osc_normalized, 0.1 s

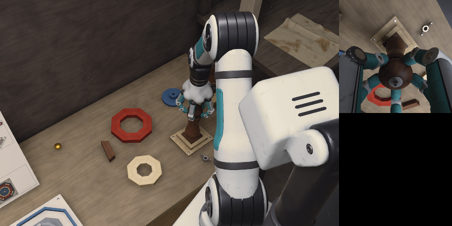R 402 -384 176, 0 0 -100, 31 95 0, 48, tips 0 -32 145, 30 -10 145, 19 26 145, -18 26 145, -30 -10 145. Base. Camera -62 455 1311, 36 -52 -77, -80 -59 3

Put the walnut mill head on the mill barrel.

[0.000, 0.000, 0.000, 0.000, 0.000, 0.000, 0.54, 0.000, -0.044, 0.016, 0.056, -0.019, 0.028, 0.038, 0.047, 0.028, -0.035, 0.047, 0.028, -0.057, -0.019, 0.025, 0.000, 0.000, 0.000]
